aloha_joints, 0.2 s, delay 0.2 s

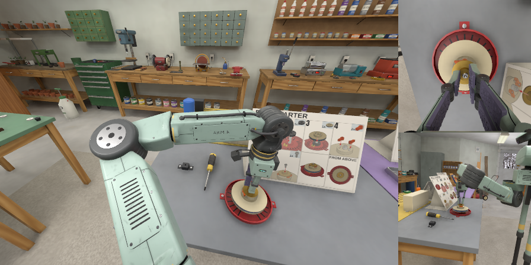R joints -56 109 72 125 -116 -93 14, 579 -72 93, 0 0 -100, 100 6 0, 15. Torso joints 582. Base. Camera 242 23 511, 80 22 -55, 26 -97 0
[-0.979, 1.903, 1.265, 2.182, -2.020, -1.616, 0.241, 0.13, 0.582, 0.000, 0.000, 0.000]

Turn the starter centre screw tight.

[-0.979, 1.915, 1.269, 2.182, -2.024, -1.604, -0.755, 0.13, 0.582, 0.000, 0.000, 0.000]
